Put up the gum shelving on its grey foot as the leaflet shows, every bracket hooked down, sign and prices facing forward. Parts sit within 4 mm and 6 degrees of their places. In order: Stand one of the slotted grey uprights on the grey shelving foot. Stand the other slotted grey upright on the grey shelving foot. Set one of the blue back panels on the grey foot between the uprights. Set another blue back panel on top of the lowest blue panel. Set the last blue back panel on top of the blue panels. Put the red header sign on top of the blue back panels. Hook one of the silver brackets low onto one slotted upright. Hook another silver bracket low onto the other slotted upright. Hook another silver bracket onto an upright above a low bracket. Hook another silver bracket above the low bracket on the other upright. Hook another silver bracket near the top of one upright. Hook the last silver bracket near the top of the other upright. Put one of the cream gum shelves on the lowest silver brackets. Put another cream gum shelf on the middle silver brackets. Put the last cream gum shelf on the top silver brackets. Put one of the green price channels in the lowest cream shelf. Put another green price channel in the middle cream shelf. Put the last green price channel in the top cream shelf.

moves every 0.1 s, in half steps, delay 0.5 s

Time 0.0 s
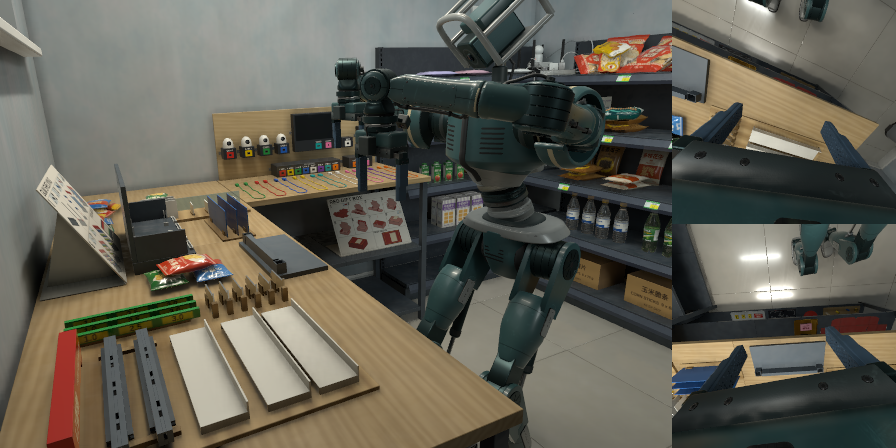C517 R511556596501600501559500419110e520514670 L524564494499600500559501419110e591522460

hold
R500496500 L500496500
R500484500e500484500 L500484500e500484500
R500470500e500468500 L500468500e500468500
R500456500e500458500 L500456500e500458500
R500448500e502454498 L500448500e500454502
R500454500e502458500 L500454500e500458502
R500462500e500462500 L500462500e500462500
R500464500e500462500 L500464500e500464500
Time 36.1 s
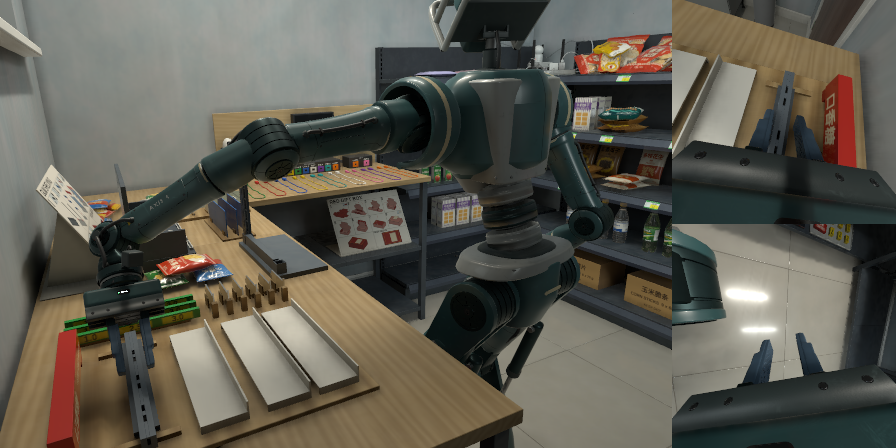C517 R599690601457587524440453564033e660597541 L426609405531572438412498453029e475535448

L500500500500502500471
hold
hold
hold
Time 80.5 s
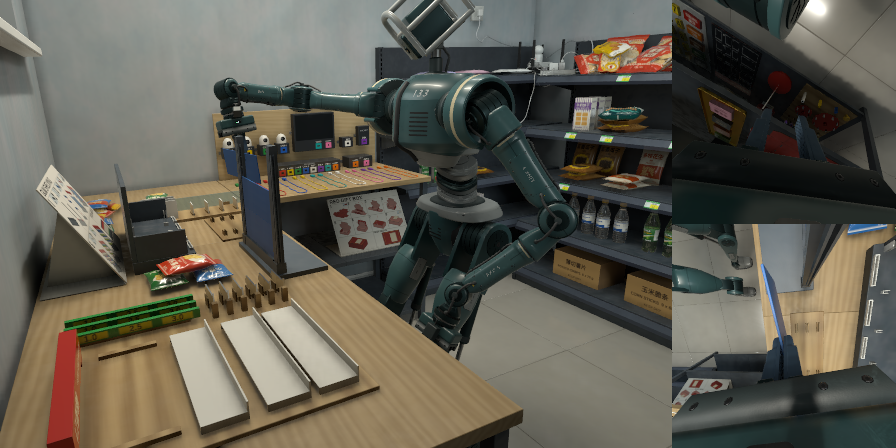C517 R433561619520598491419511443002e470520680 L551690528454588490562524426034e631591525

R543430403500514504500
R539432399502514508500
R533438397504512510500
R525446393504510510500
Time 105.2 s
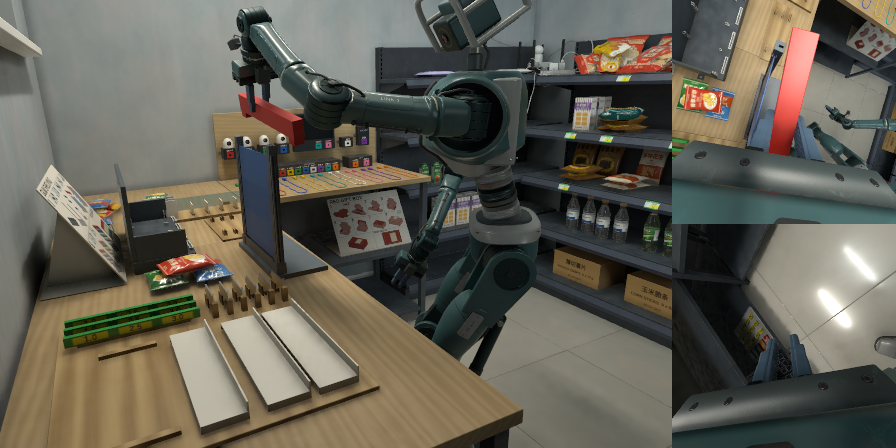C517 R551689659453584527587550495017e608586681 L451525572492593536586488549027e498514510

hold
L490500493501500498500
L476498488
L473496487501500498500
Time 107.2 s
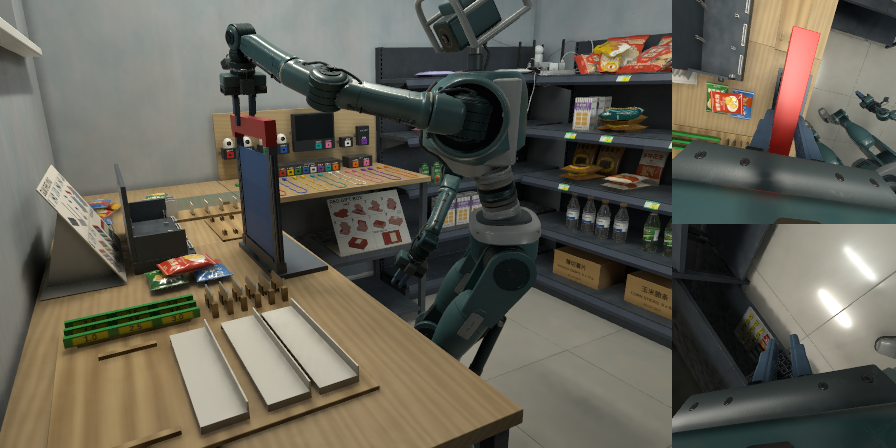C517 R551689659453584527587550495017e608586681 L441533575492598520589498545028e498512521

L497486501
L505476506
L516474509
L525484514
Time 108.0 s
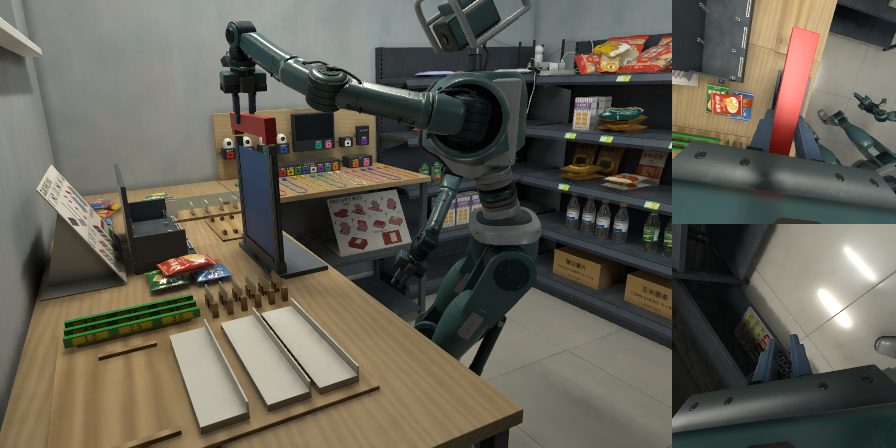C517 R551689659453584527587550495017e608586681 L442530576491597522589498545027e498510521

hold
L489500495499500497500
L478502489
L474504488496498499500
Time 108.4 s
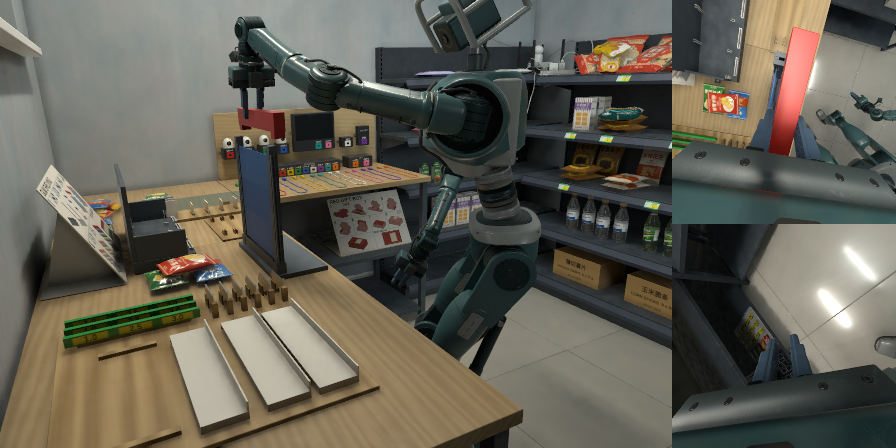C517 R551689659453584527587550495017e608586681 L447528579491597522589498545027e498511520

L478504489
L487506494
L496508499498500499500
L498512499
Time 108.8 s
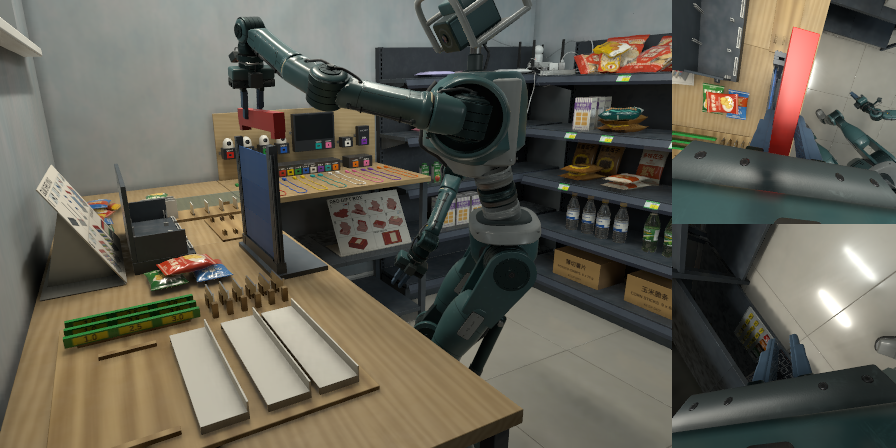C517 R551689659453584527587550495017e608586681 L445529578492597521589497545027e498510522

L500510500498500499500
L500510500498500499500
L500508500
L503506499
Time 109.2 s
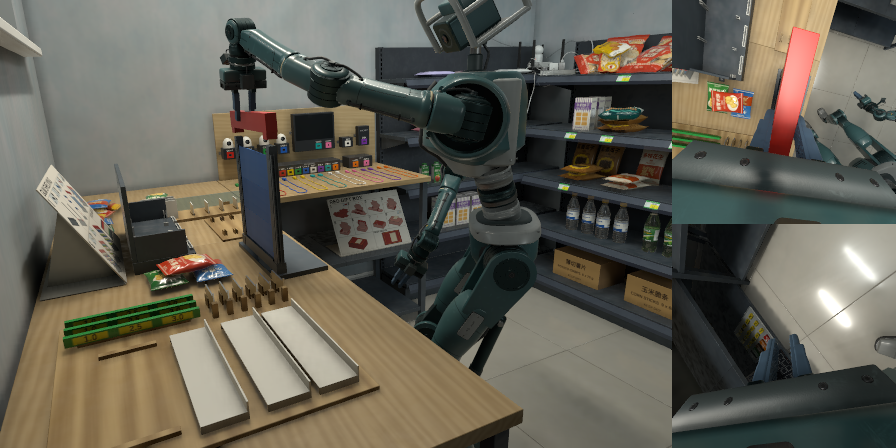C517 R551689659453584527587550495017e608586681 L441530576492598520589498545027e499509524

L504508495
L504508495500500500500
L503508497502500501500
L500512500
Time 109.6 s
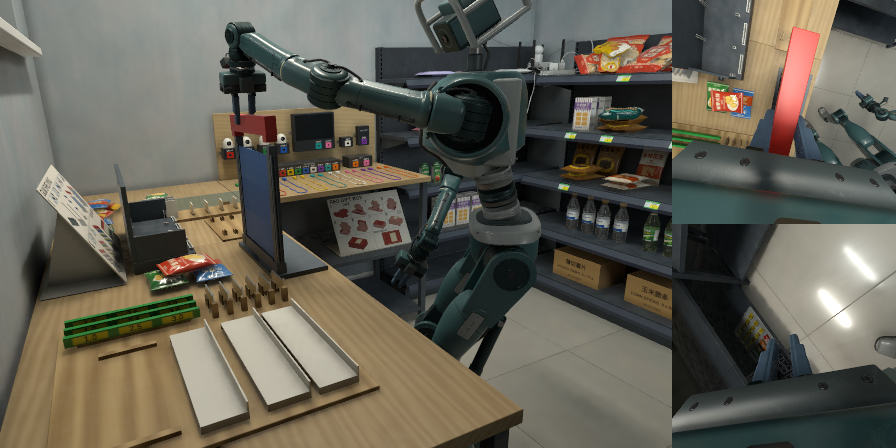C517 R551689659453584527587550495017e608586681 L441532576493598519589498545027e499510524

L497516501504500501500
hold
hold
hold
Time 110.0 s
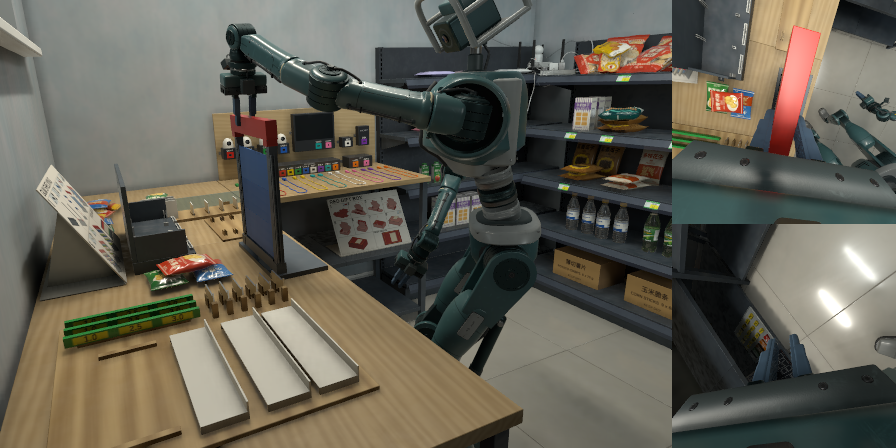C517 R551689659453584527587550495017e608586681 L442533575492598519589499545028e498512521

L496502501
L496486501
L503476505
L515472511
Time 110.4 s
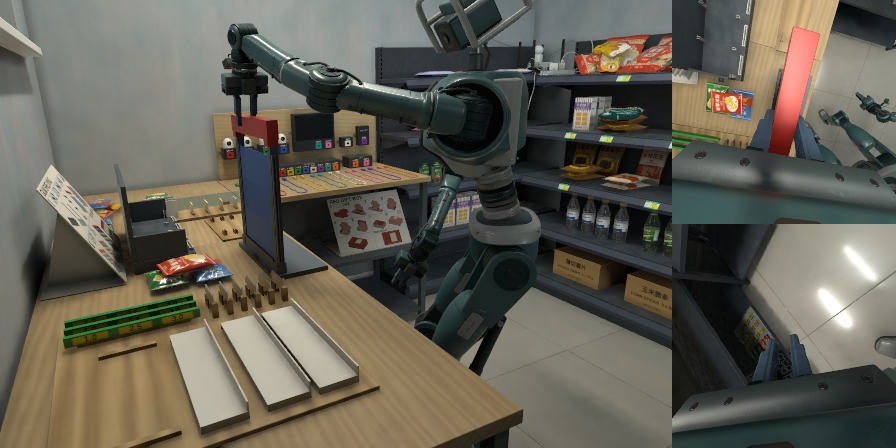C517 R551689659453584527586550495017e608586681 L442533576491597521589499545028e498512520

L525484514
L527494515
L519500508
hold
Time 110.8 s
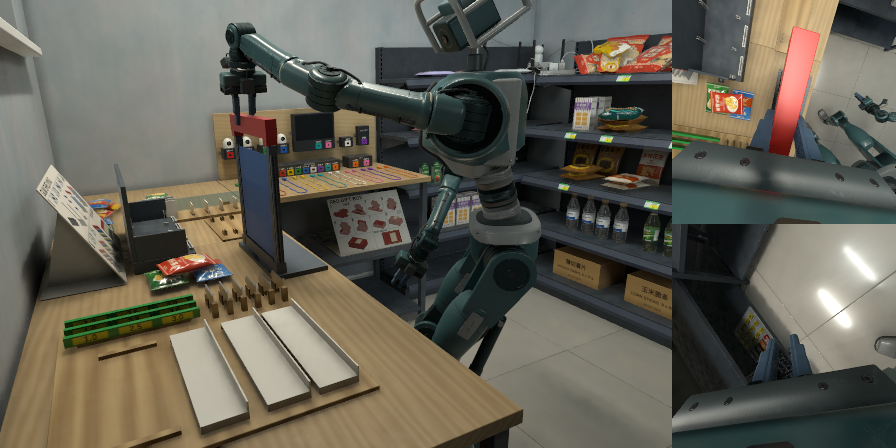C517 R551690659453584527587550495017e608586681 L442530576491597521589498545027e498510521

hold
L500500500
L498500499
L480502492498500499500
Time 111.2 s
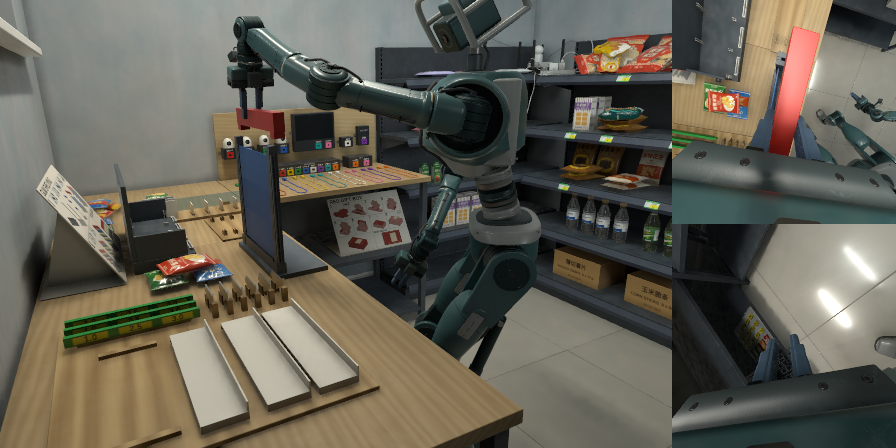C517 R551689659453584527587550495017e608586681 L446528578491597521589498545027e498510520

L463506484494500498500
L473510487
L491510495
L499510497498500499500
L498510499
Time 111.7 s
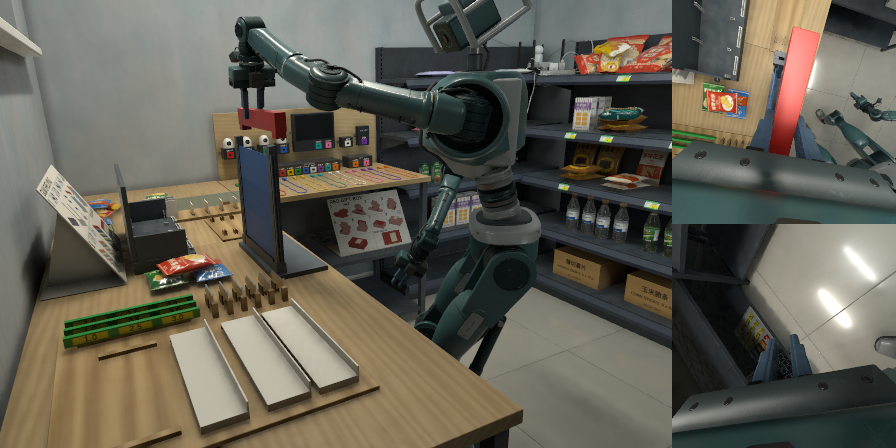C517 R551689659453584527587550495017e608586681 L446528579491597521589498545027e498511520

L499510502498500499500
L502510501
L503506497
L504504495
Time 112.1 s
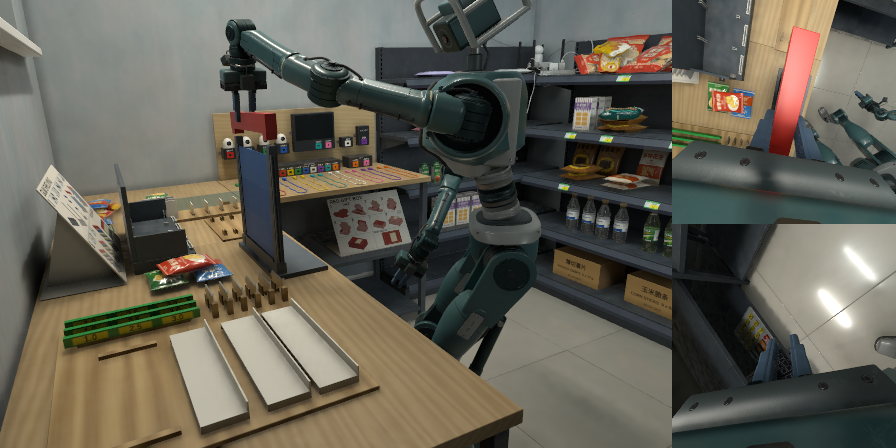C517 R551689659453584527587550495017e608586681 L441530576492598519589499545027e499509524

L503504497502500501500
L501506496504500501500
L501506498
L500508500502500501500
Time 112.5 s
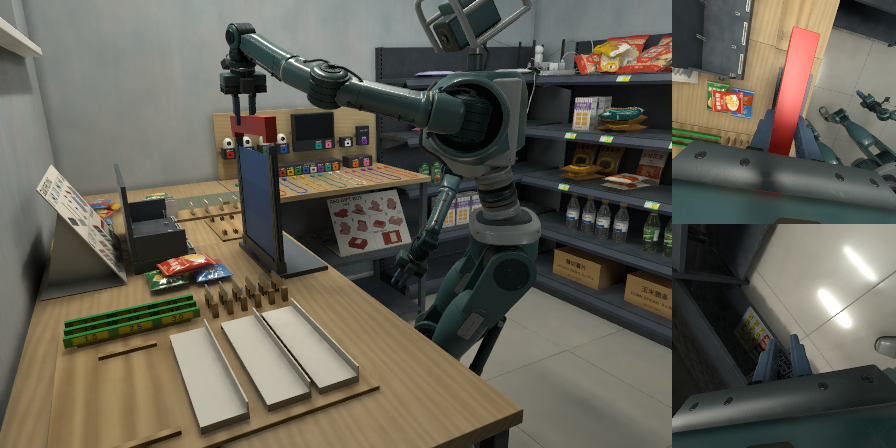C517 R551689659453584527587550495017e608586681 L441533577492598518589499545027e498510524

hold
hold
hold
L502506501
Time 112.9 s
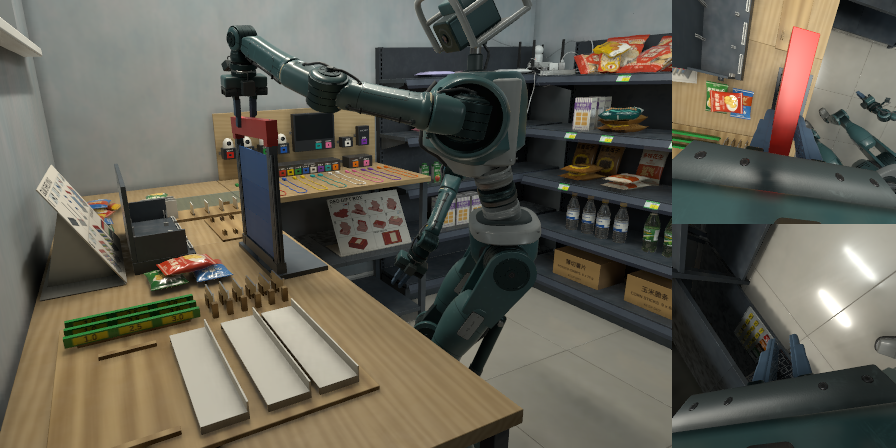C517 R551689659453584527587550495017e608586681 L441534576491598520589498545027e498513520

L502512501
L500510500
hold
hold
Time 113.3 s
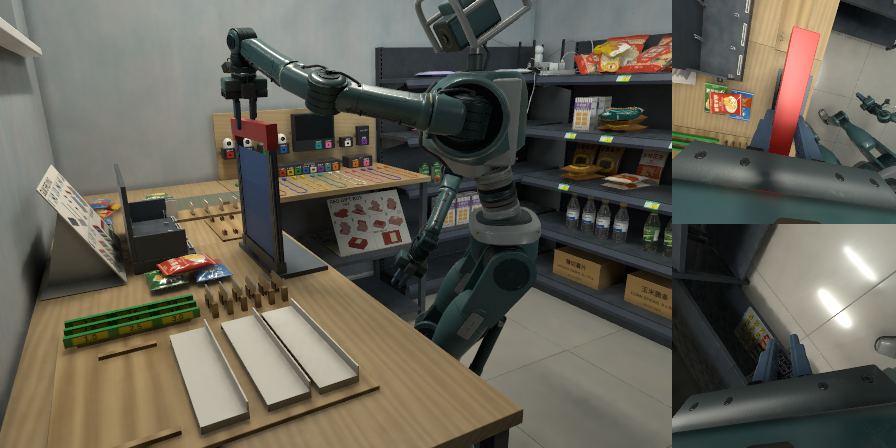C517 R551689659453584527587550495017e608586681 L441535576491597521589498546027e498513520

L500502500500500500519
hold
hold
hold
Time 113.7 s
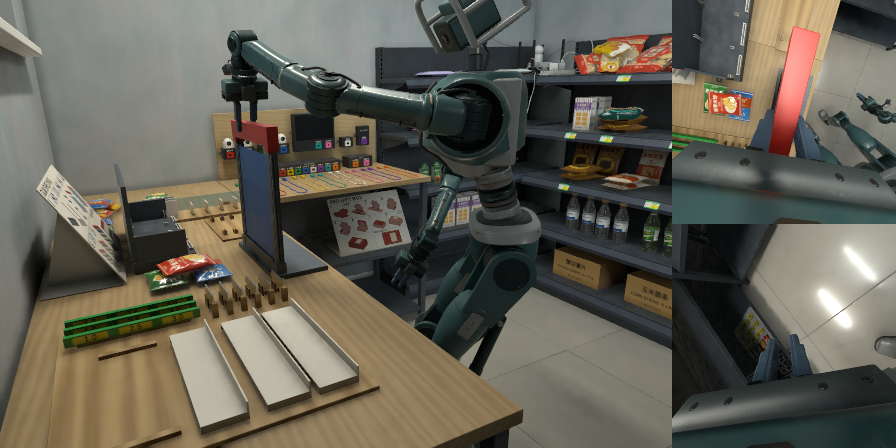C517 R551689659453584527587550495017e608586681 L442536576491597521589498546027e497514519

hold
hold
L500464500
L495430496502500501469
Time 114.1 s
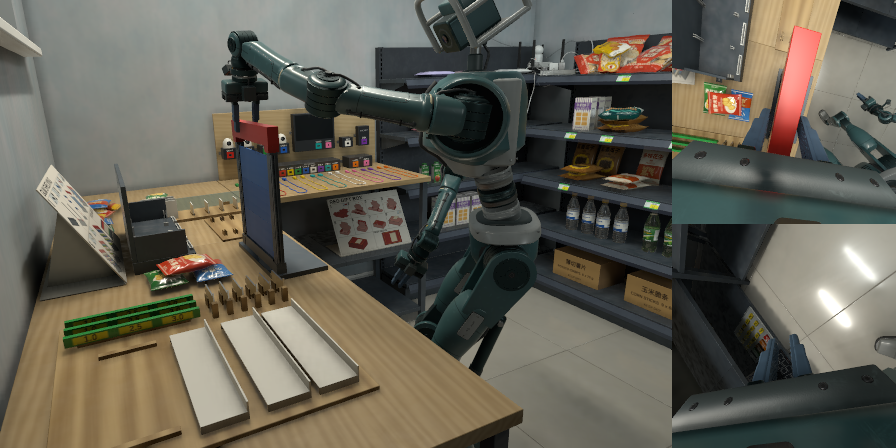C517 R551689659453584527587550495017e608586681 L442537576491597521589499546043e497514519

L483434474509500505500
L469464446515500507500
L458504420521502507500
L461534410521502507500
L472558410519502506500
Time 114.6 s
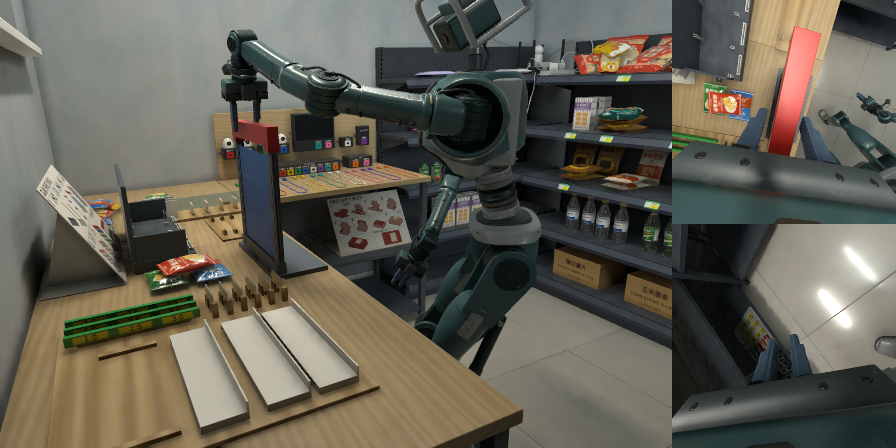C517 R551689659453584527587550495017e608586681 L441534576491597521589498546046e498513520

L485570414518504503500
L496578417518504503500
L503582421516504503500
L513588424514504502500
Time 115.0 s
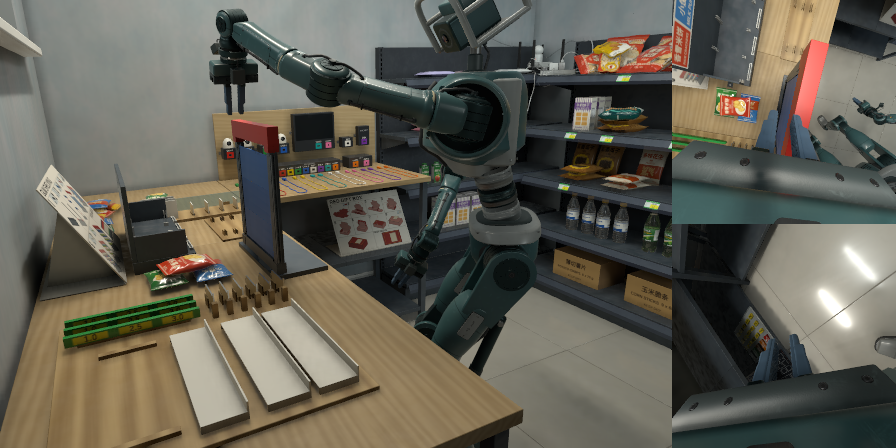C517 R551689659453584527587550495017e608586681 L436525566488594530589497545015e498510514

L520590429511502504500
L529592434510502503500
L536590438508502502500
L543592442507500504500
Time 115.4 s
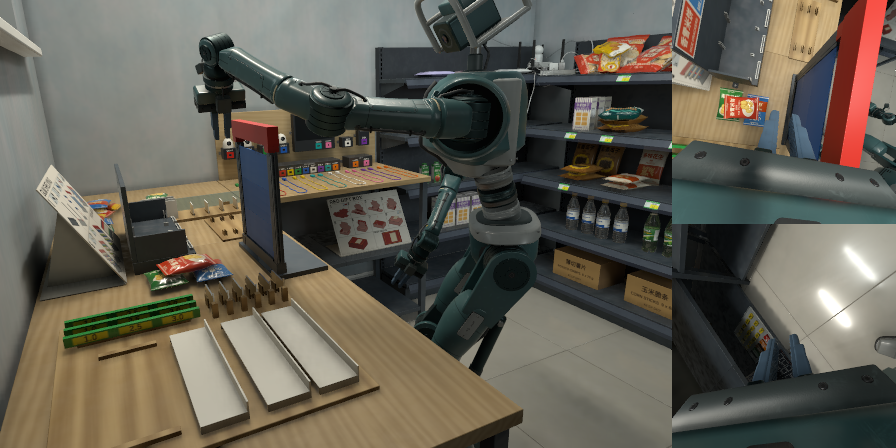C517 R551689659453584527587550495017e608586681 L431542545485588545591494542015e501528487

L549592444505500504500
L555590446503500503500
L556588448501498503500
L558588449501498504500
